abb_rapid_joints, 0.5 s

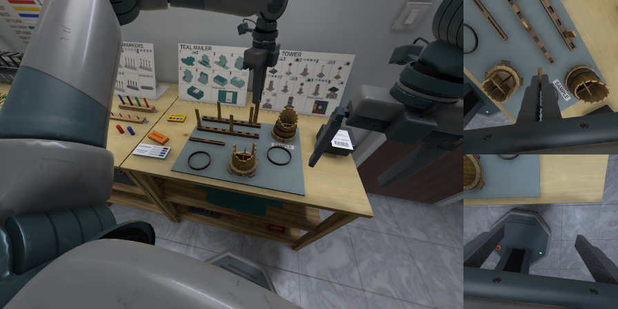R joints 108 35 -75 130 -62 99 -81, 399 -131 245, 0 0 -100, 0 -100 0, 128. L joints 122 25 -116 88 119 -81 127, 643 139 221, 0 -1 -100, 96 -29 1, 4. Torso joints 599. Base. Camera 127 28 520, 60 24 -76, 37 -93 0
T_ROB_R: MoveAbsJ [108.3,35.2,-75.3,130.0,-62.0,98.9,-81.0], vmax, fine, tool0;
T_ROB_R: g_MoveTo 128.0;
T_ROB_L: MoveAbsJ [122.3,25.2,-115.9,88.0,119.5,-80.9,126.9], vmax, fine, tool0;
T_ROB_L: g_MoveTo 4.5;
Set_torso [599.0];
Set_base [0.0,0.0,0.0];

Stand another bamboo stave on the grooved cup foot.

T_ROB_R: MoveAbsJ [108.3,35.2,-75.3,130.0,-62.1,98.9,-81.0], vmax, fine, tool0;
T_ROB_L: MoveAbsJ [121.0,35.3,-104.1,106.1,115.1,-87.3,66.0], vmax, fine, tool0;
T_ROB_L: g_MoveTo 0.5;
Set_base [-0.1,0.0,0.0];
